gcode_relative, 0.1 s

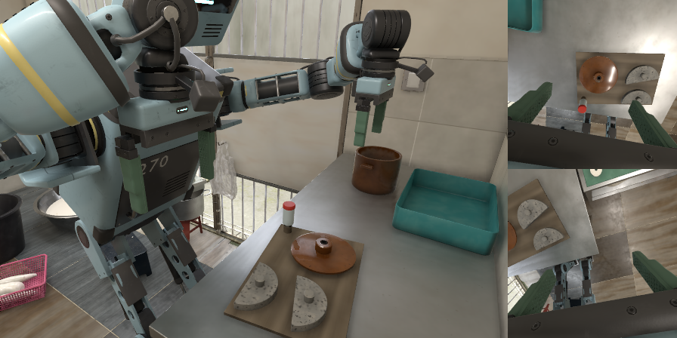R 432 -251 346, 0 0 -100, 0 -100 0, 110. L 560 184 336, 0 0 -100, 0 -100 0, 110. Base. Camera 744 -508 540, -53 75 -40, 81 58 1

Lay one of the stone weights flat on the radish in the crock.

M100 (base) 2.4 -3.9 0.1
